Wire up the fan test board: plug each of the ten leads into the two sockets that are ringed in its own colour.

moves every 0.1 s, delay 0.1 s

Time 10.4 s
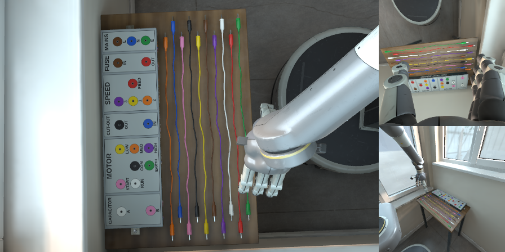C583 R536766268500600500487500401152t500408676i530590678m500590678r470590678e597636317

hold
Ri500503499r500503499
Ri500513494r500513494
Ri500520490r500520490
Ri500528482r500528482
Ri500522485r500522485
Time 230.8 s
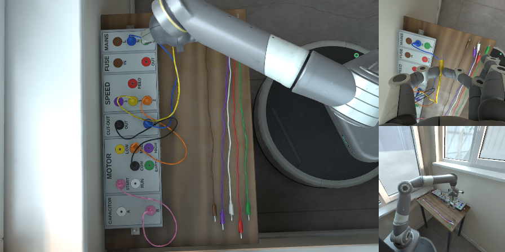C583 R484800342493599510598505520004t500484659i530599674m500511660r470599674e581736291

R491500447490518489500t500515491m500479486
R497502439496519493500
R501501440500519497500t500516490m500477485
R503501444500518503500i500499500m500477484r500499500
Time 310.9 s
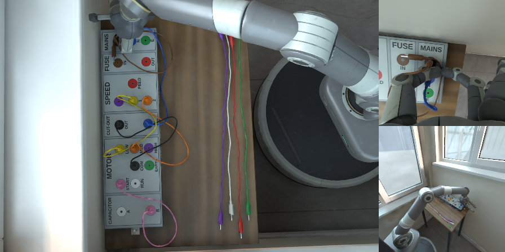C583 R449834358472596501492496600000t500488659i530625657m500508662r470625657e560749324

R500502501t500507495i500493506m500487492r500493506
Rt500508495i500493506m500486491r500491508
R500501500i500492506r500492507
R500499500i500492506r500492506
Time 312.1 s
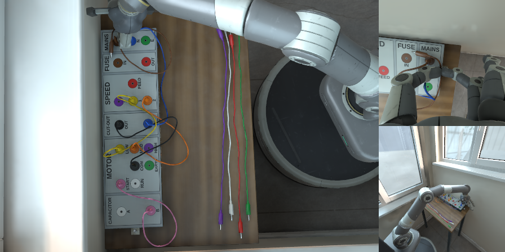C583 R449827359472596501492496600000t500488658i530601674m500508661r470603673e560748325

hold
Ri500499500r500505497
R500496501
R500487502500501500500
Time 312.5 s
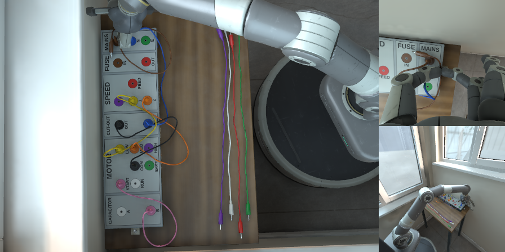C583 R449827359472596501492496600000t500488659i530599675m500508661r470607671e560748325

R502478504500504500500
R503471505500507500500
R504468504500510500500
R505468504500511500500t500505497i500499500m500492495
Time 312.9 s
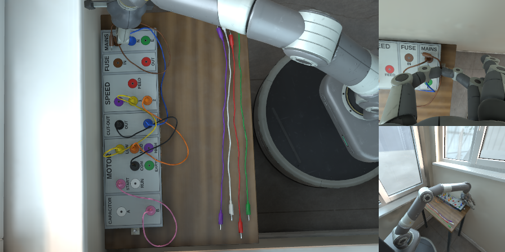C583 R450819361472596503498496600000t500488659i530598675m500508661r470609670e561747324

R507469503500511500500i500498501m500490494r500499500
R509470504500509500500t500506496i500498501m500489493
R509472502500507500500t500507496i500498501m500488493r500498501
R509477502500504499500t500507495m500487492r500494503
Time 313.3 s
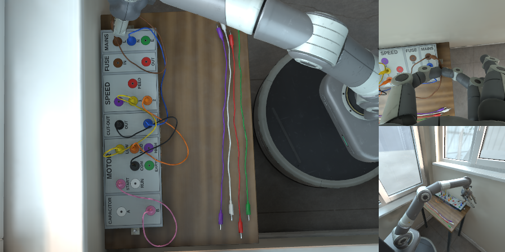C583 R453803363473596508515496599000t500488658i530596676m500508661r470608670e564744322

R506485501500502499500t500508495r500493504
R503494501t500507496m500488493
Rt500504497i500499501m500492495r500494503
Rt500504498m500493496r500496502
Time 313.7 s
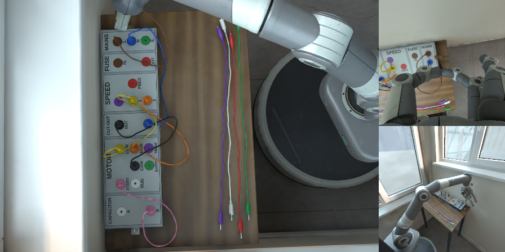C583 R455798363474596508518496598000t500488658i530595676m500507661r470602673e565744322

Ri500501500r500498501
Ri500502499r500498500
Rr500499500
R507499500500501500500
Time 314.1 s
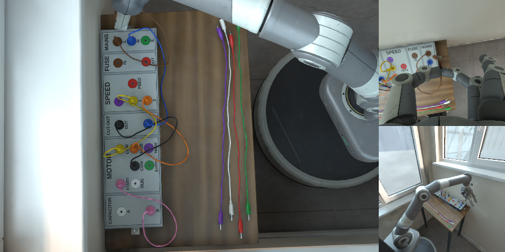C583 R455798363474596508518496598000t500487659i530596676m500507661r470597675e565744322

R518499500499504500500i500501499
R529499500498512498500
R534500499498520496500
R533500498498526495500t500505497m500492495r500499500e516489492
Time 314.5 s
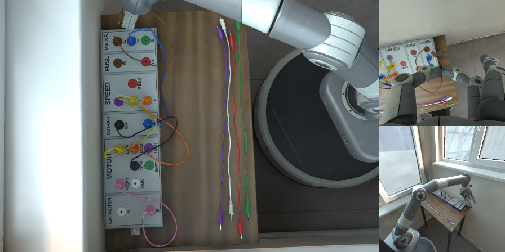C583 R463797363475597509527498596000t500487659i530597675m500507661r470597675e571739320

R530500499498529494500i500499501m500491494r500498501
R526501499499530494500t500506496i500498501m500489493
R522503496500531495500t500507496m500488493
R521504495501532495500t500508495m500487492
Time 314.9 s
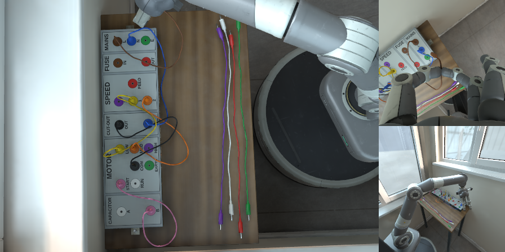C583 R476798363487598514564497577000t500487658i530597675m500507661r470596676e577736316

R519506494502532495500r500499500
R517507493503532496500i500499500
R516508492504531496500
R516510490505530496500
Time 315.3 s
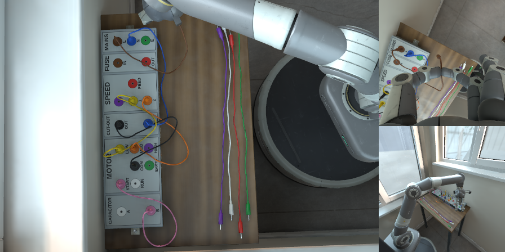C583 R485800360501598519592491538000t500488658i530595676m500507661r470595676e577736311

R516512488506530497500
R518514485507529498500
R520517482508528498500
R518521482506520498500
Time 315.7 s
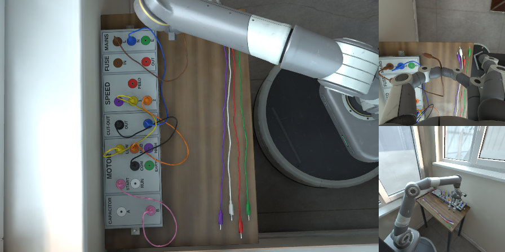C583 R493805355515596524599487492000t500488658i530594676m500507661r470595676e576736305

R514523484503509499500
R508522487500503499500
R503520489
R499520490t500507496m500489493
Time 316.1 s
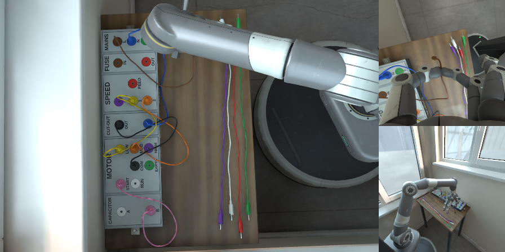C583 R500816348521594526595486472000t500488658i530594676m500507661r470595676e578736300

R499519490t500505497m500492495r500499501
R498518489t500504498i500501500m500493496r500501500
R497517489i500502500r500502500
R497516487i500502499r500502499
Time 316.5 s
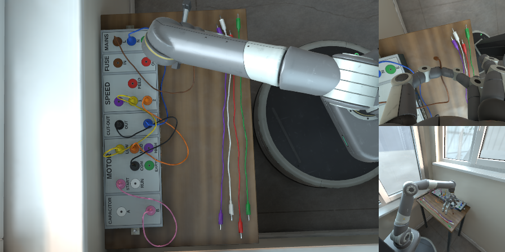C583 R499823344522594526595486472000t500487658i530595676m500507661r470595676e576737299

R498517486i500502499r500502499e498502497
R497516486e497502497
R496516486e496503495
R496516485e496504494
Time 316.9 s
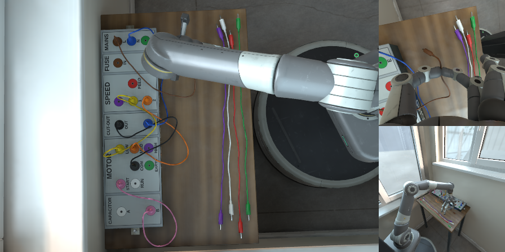C583 R498831338522594526595486472000t500487659i530597675m500507661r470597675e575738297

R497517485e496504494
R497515486
R497512488
R498508492t500503498i500504498m500495496r500504498
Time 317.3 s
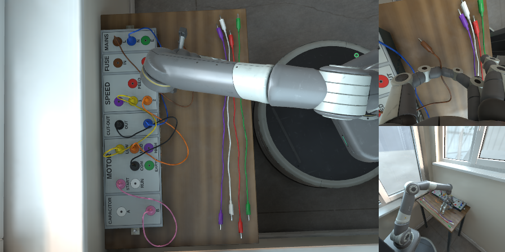C583 R496838331522594526595485472000t500487659i530597675m500507661r470597675e572740294

Rt500498499i500514492m500501498r500515492
Rt500494499i500520488m500508498r500520488
Rt500493500i500517489m500510499r500519487
Rt500494500i500514490r500514490
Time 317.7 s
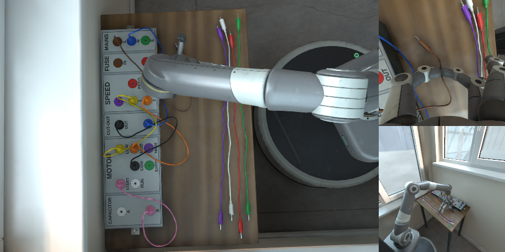C583 R496840329522594526595486472000t500486658i530609669m500509660r470610669e572741293

Ri500510492r500510492
hold
hold
R500497500
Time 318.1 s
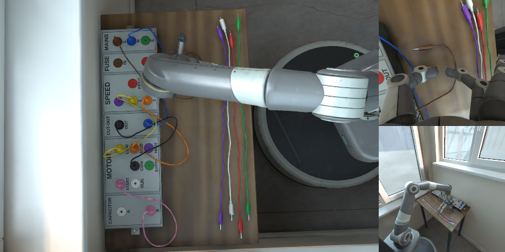C583 R496840329522594526595486472014t500480658i530623658m500518660r470625657e572741293

R500491500
R500483500
R501478500
R501475500
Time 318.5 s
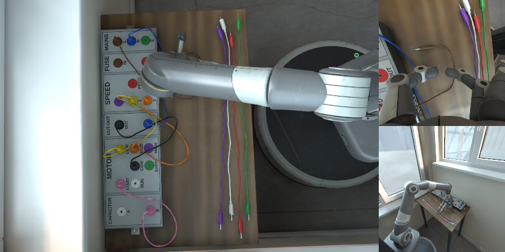C583 R496836329522594526595486472014t500480658i530624657m500518660r470625657e573740294

R500473500
R500480500
R500491500
hold
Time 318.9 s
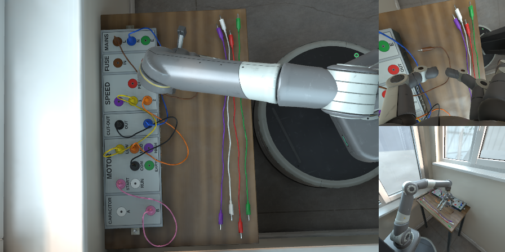C583 R496826329521594525595486472014t500480658i530624657m500518660r470625657e576738295

hold
R500500501500499500500
R499495502500495501500t500499500
R499490504499488503500
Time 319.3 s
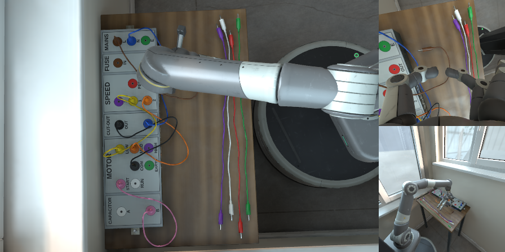C583 R496825330521594526595486474014t500480658i530624657m500518660r470625657e577737295

R500485507498480505500
R499482509497474506500
R499482509498470506500
R499484509500470506500
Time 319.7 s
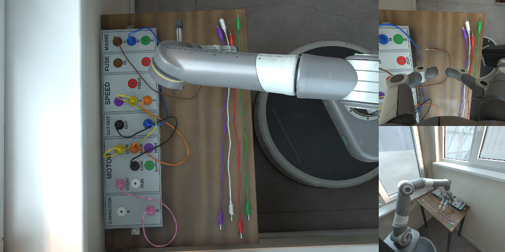C583 R495819332508596527600492501015t500480657i530624657m500518660r470625657e585732299

R499487509502471506500
R498490511503472506500
R498494514505471506500
R498498515506470506500
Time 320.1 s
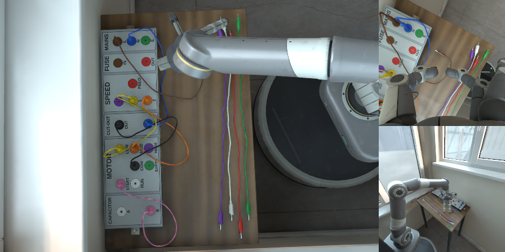C583 R494813337486595528589500545015t500480657i530624657m500518660r470625657e599727306

R499505511508470506500
R499513508509470507500
R500519505510471507500
R501522505511474506500
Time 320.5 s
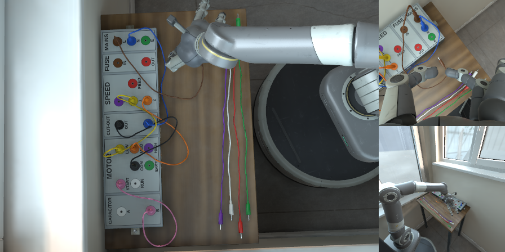C583 R492816342462589527554498584015t500480657i530624657m500518660r470625657e613724312

R500527505509481505500
R500531505506488504500
R500528503503494502500
R500521501
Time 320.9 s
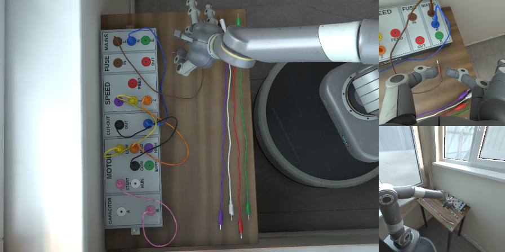C583 R492827344450583525531490594015t500480657i530624657m500518660r470625657e613724313

R500512500
hold
hold
hold
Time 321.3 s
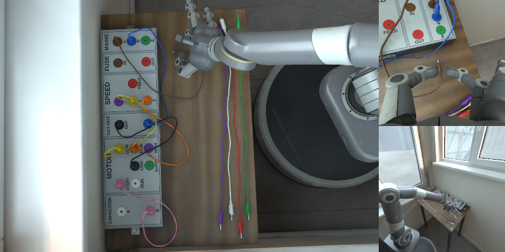C583 R492833344449582525530490595015t500480657i530624657m500518660r470625657e610724312

R500507500
R500515501
R500520501
R500520500
